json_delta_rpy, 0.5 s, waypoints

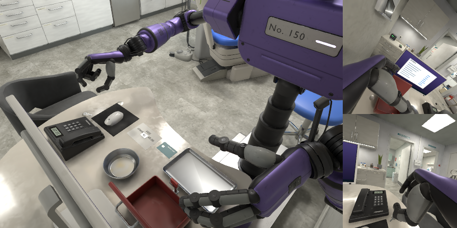R 671 -700 150, 68 21 -70, 69 -52 51, 27, tips 28 43 201, 29 116 198, 11 76 130, -17 71 115, -37 69 105. L 729 61 329, 31 -89 -32, -93 -35 8, 168, tips 26 18 216, 37 -182 218, 7 -183 219, -22 -184 213, -49 -181 180. Camera 1022 234 828, -51 -52 -68, -72 70 1

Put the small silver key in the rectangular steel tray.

{"right": {"position": {"x": 23.6, "y": -7.7, "z": -88.1}, "rotation": {"roll": 1.8, "pitch": 25.4, "yaw": 24.9}, "grip": 0.13, "thumb": {"thumb_x": 1.8, "thumb_y": 5.5, "thumb_z": -5.3}, "index": {"index_x": -0.2, "index_y": -1.7, "index_z": 0.3}, "middle": {"middle_x": 0.0, "middle_y": -0.1, "middle_z": 0.9}, "ring": {"ring_x": 0.1, "ring_y": -0.1, "ring_z": 0.1}, "little": {"little_x": -0.2, "little_y": 0.1, "little_z": 0.0}}, "left": {"position": {"x": 0.2, "y": 0.1, "z": -0.5}}}
